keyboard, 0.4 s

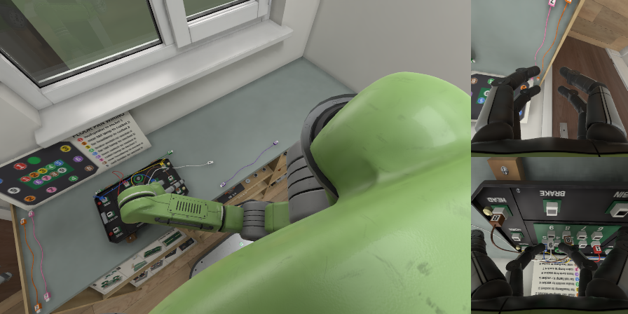R -294 675 226, -25 88 40, -80 5 -60, 126, tips 18 -102 129, 18 103 128, -18 22 146, -18 -15 145. L -632 583 -46, -39 87 31, -61 0 -79, 30, tips 18 23 147, 18 -23 146, -18 -23 147, -18 23 147. Base. Camera 730, 0 87 49, 100 0 0

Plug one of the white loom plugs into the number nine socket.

R> a2 r5 k1 e1 j3 middle 0 -11 1 ring 0 0 1
